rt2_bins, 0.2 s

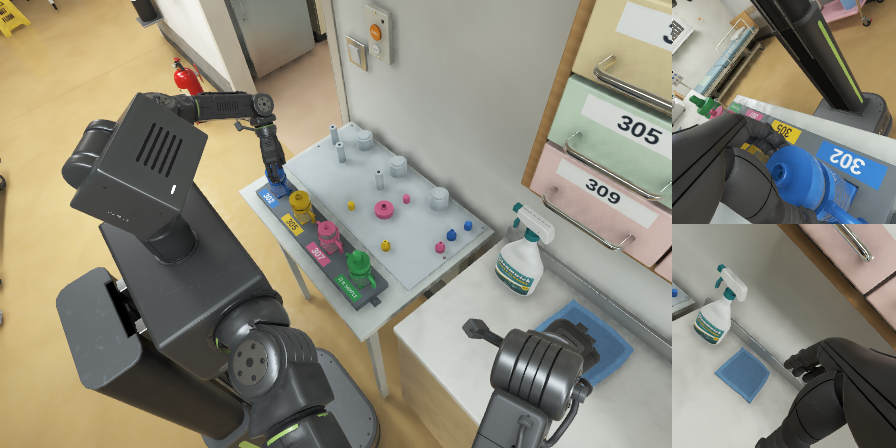R 376 -426 389, 0 0 -100, 100 0 0, 81, tips 13 -10 103, 18 89 104, 3 90 105, -11 90 102, -24 88 86. L 366 440 105, 0 0 -100, 43 90 0, 55, tips 13 -5 105, 21 -73 106, 6 -73 105, -9 -36 47, -18 -35 43. Base. Camera 101 -452 1009, 26 54 -80, 79 -60 -15

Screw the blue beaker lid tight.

0 128 128 128 128 128 128 0 128 128 128 128 128 128 128 128 128 128 128 128 128 128 128 128 128 128 127 129 190 66 128 130 128 128 125 128 128 125 128 128 128 128 128 128 128 128 128 128
